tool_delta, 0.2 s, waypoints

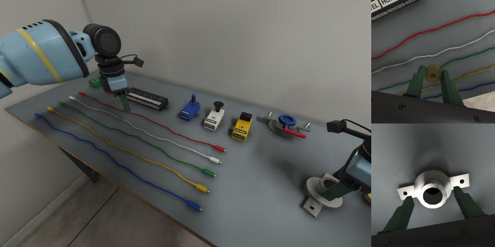R 376 362 159, 0 100 0, 80 0 60, 73. L -214 308 422, 1 100 1, 46 0 -89, 29. Base. Camera 421, 0 69 73, 100 0 0

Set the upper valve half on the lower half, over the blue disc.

R500500515500500500500 L500501499500500501489 B500499500
